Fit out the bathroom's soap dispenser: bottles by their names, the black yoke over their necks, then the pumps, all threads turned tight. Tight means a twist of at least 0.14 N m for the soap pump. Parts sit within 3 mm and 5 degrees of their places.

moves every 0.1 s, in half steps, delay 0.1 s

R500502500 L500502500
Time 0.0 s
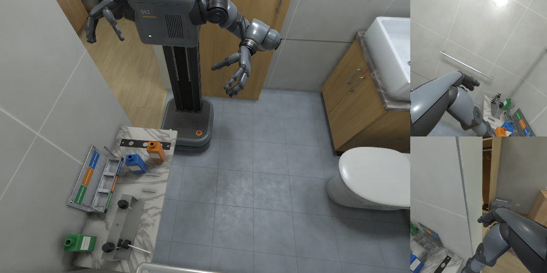C561 R404624428504580440400501494096t517487622i529606624m506607625r482607621e348573492 L513632383416541463463507593096t517513622i529394624m506393625r482393621e563672489

R494506502503504493500 L503514498503498500500
R488512504506510484500 L506530495506496501500
R473526510510524466500 L510562490514492502500
R457542519517540448500 L515598487522490504500
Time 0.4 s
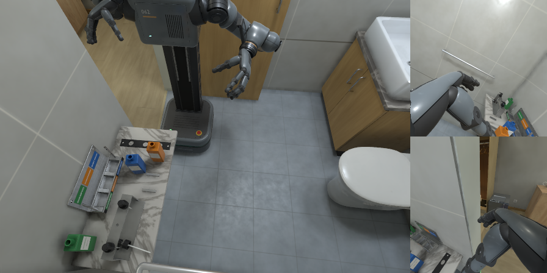C561 R403625428507580441400506497096t517487622i529606624m506607625r482607621e346576491 L513635383417541463461505592096t517513622i529394624m506393625r482393621e563673490

R449556525523550436500 L516624491527486503500
R448566530527558431500 L514638499531484502500
R455572533529562435500 L511640509531486502500e475502545
R464578536532566435500e476666542 L510642520531488502500e473504544
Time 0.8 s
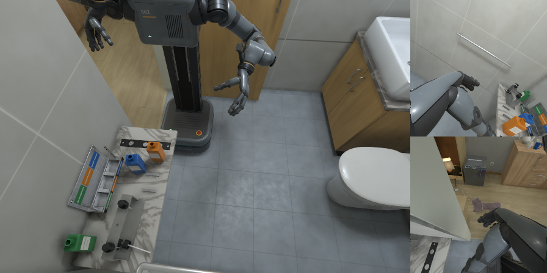C561 R393635433524582448418546534096t517487622i529606623m506607625r482607621e330602491 L517659381419546463453487587096t517513622i529394623m506393625r482393621e559673499

R476580535532566438500 L504638529530488501500e474500543
R486582532533568439500 L498636538530488501500e476496542
R499586530533570439500e540596604 L492634547530488501500e475496540
R510588525530572442500e549536627 L487630554530490501500e474496539
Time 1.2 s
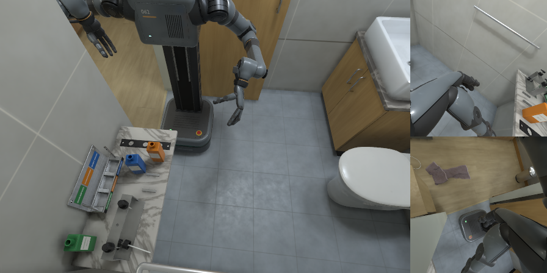C561 R388655442540578452482558579096t517487622i529606623m506607625r482607621e330637504 L517693388422553468445465576096t517513622i529394623m506393625r482393621e553674509

R522586516528574443500e556520620 L480626561530492501500e472494537
R532586507526574444500e564532599 L476622569530492501500e471492535
R541584495524574448500 L469614574529494499500e470492537
R548584485524578448500 L463610578529494499500e468494535
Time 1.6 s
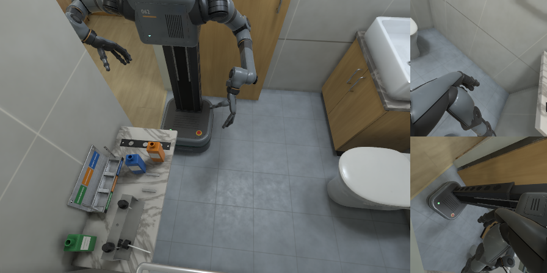C561 R393673444542571444548535580096t517487622i529606623m506607625r482607621e342645529 L512719402423559475441450563096t517513622i529394623m506393625r482393621e546673518

R557582476521580448500 L457604585528496502500e466494535
R564578469519580452500e582536556 L451596589528496502500
R568572461518582453500e587532549 L444590594527496500500
R569566453516586454500e596536542 L440584598527498500500
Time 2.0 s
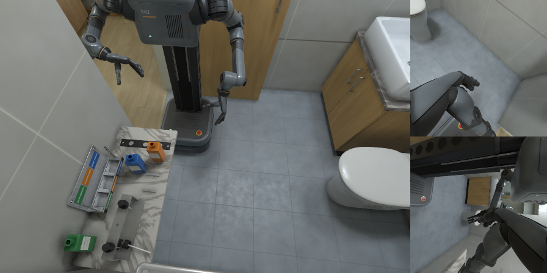C561 R405690439530568433592497539096t517487622i529606623m506607625r482607621e359654542 L502740421423562485439437549096t517513622i529394623m506393625r482393621e539671525

R566554448513584456500e608542533 L436574596526500501500
R563538447511578460500e614538524 L435560588524500502500
R550522457508562470500e597526514 L447546573518500502500
R534510468505542479500 L463530551513500501500
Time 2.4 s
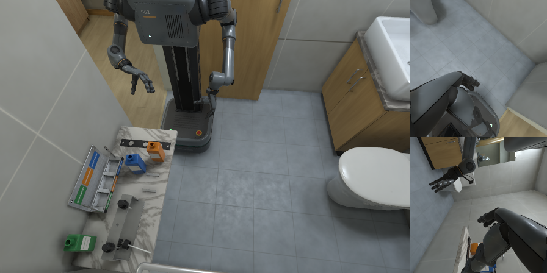C561 R418701428508569428592466478096t517487622i529606623m506607625r482607621e381662550 L489755442423563495440429536096t517513622i529394623m506393625r482393621e530669531

R516504481502522489500 L479516525
R506502491499508496500 L490506510
L498502501
hold
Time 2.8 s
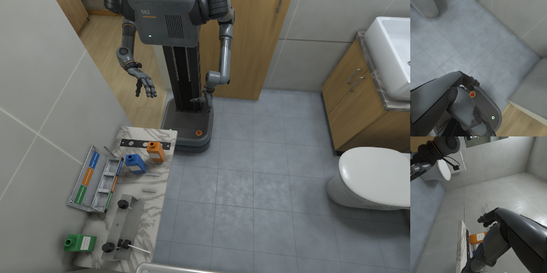C561 R421702425502570428585461464096t517487622i529606623m506607625r482607621e391664551 L485758447423563498440428534096t517513622i529394623m506393625r482393621e527668533

hold
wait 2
R500504500 L500504500
hold
hold
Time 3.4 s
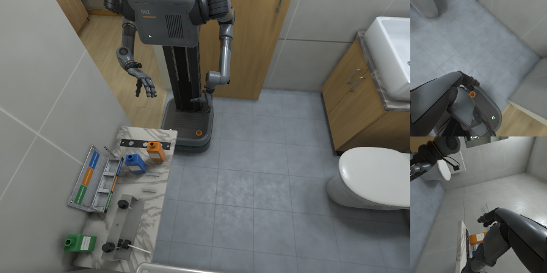C561 R421702425502569428585461465096t517487622i529606623m506607625r482607621e391665551 L485758447423563498440428534096t517513622i529394623m506393625r482393621e527668533

hold
B500500502
B500500508
B501500517
B501500527
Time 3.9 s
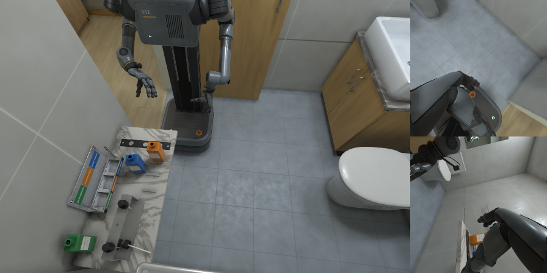C561 R422702424503569428585461466096t517487622i529606623m506607625r482607621e390665550 L485758447423563497439428533096t517513622i529394623m506393625r482393621e527668534

L502502499 B501500535
B502500542
B502500548
R502502499 B502500554
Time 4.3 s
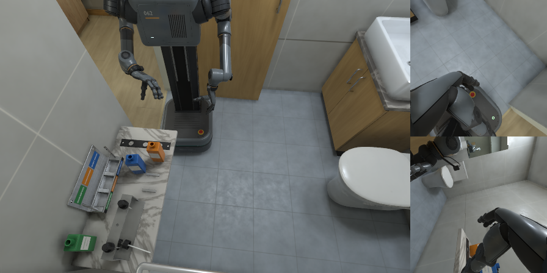C561 R431702420511569429589461475096t517487622i529606623m506607625r482607621e386665543 L491758450424563488436428526096t517513622i529394623m506393625r482393621e523668540

B503500561
L501502502501500502500 B503500568
B503500572
B503500576
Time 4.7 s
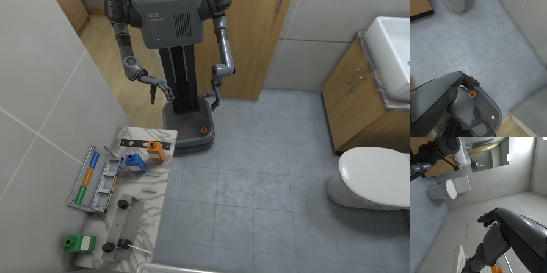C561 R446702416524569432592461492096t517487622i529606623m506607625r482607621e379665528 L500758456427563475433427513096t517513622i529394623m506393625r482393621e515668550

B503500580
B503500582
B504500584
B504500585
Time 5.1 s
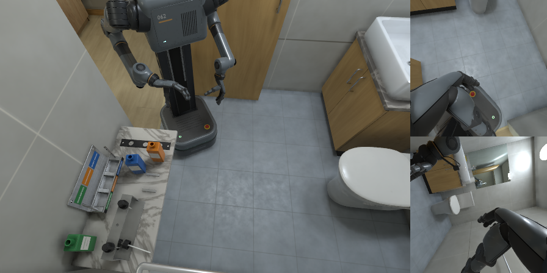C561 R466702414539569440591461514096t517487622i529606623m506607625r482607621e374665508 L509758466435563458432427497096t517513622i529394623m506393625r482393621e502668560

B504500585
R501504502 B503500584
B503500583
R500502500 B503500580
